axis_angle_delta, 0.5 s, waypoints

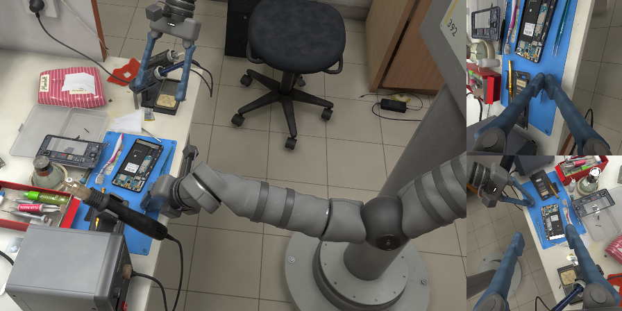R 666 -126 196, 29 54 -79, 88 -47 0, 81. L 708 62 21, 48 -37 -79, -79 21 -58, 0. Camera 642 621 961, -12 -58 -80, -99 12 6

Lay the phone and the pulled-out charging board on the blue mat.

right position: -0.2 -0.1 0.2; rotation: 0.45 0.71 0.54 0.4
left position: 0.0 0.0 -0.1; gripper: 1.5
